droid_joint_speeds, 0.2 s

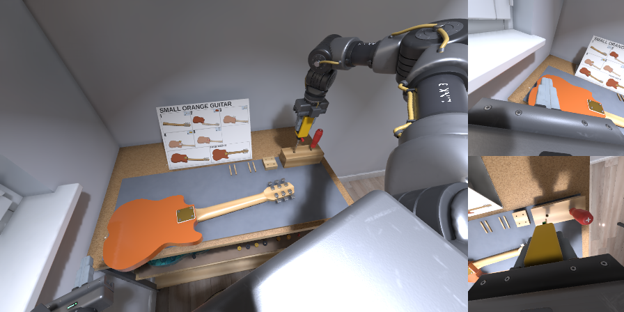R joints 112 60 -131 78 -71 15 -55, 503 -581 248, 0 0 -100, -32 -95 0, 42. L joints -32 5 -15 142 17 -33 -10, 393 225 222, 97 -3 -26, -3 -100 0, 0. Torso joints 854. Base. Camera 119 -39 747, 58 -32 -75, -49 -87 0

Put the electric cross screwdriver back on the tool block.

[-0.03, -0.01, -0.01, -0.07, 0.02, 0.02, -0.05, 0.71, 0.00, 0.00, 0.00, 0.00, 0.00, 0.00, 0.01, 1.00, 0.000, 0.000, 0.000, 0.00]
